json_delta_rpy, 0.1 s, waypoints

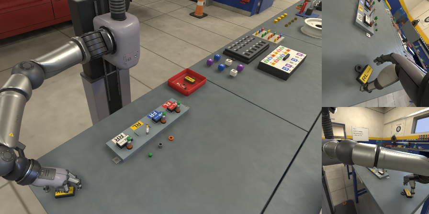R 416 -525 889, 0 0 -100, 59 81 0, 72, tips 13 -3 104, 20 81 106, 5 82 105, -8 34 55. Base. Camera 830 -577 1524, -49 55 -68, 72 69 4

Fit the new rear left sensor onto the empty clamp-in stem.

{"arm": {"position": {"x": -0.6, "y": 0.6, "z": -22.6}, "rotation": {"roll": 0.1, "pitch": 0.1, "yaw": 0.4}, "thumb": {"thumb_x": 0.1, "thumb_y": 0.0, "thumb_z": 0.0}, "index": {"index_x": 0.0, "index_y": 0.9, "index_z": 0.0}, "middle": {"middle_x": 0.0, "middle_y": 0.2, "middle_z": 0.0}, "ring": {"ring_x": 0.0, "ring_y": 0.0, "ring_z": -0.3}}, "base": {"forward": 0.5, "left": 0.9, "turn_left": 0.0}}
